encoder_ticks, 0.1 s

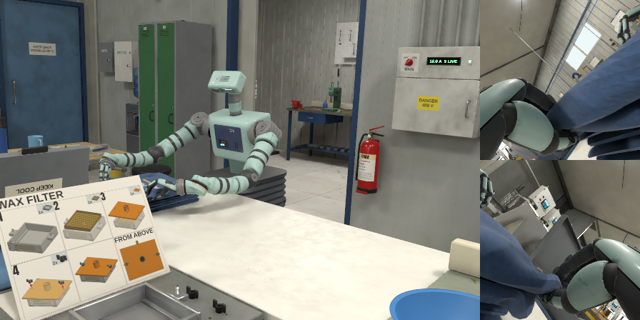R joints 61 27 -9 49 118 -50 -61, 754 -148 890, 50 55 -68, 46 49 74, 4, tips 12 30 105, 18 47 106, 3 47 105. L joints 57 25 0 54 110 -54 -57, 743 164 882, 50 -53 -68, -47 50 -73, 7, tips 13 -28 105, 18 -48 106, 4 -48 106. Torso joints 175. Base. Camera 1838 1620 1386, -73 -66 -19, -67 74 3
2747,2353,1948,2605,3392,1477,1350,4,12,30,105,18,47,106,3,47,105,2701,2328,2043,2661,3294,1432,1400,7,13,-28,105,18,-48,106,4,-48,106,175,0,0,2048

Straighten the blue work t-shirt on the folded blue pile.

2747,2353,1948,2605,3393,1477,1350,12,13,28,104,17,53,105,4,53,105,2702,2328,2043,2661,3294,1431,1399,10,13,-29,104,18,-52,105,3,-51,105,175,0,0,2048
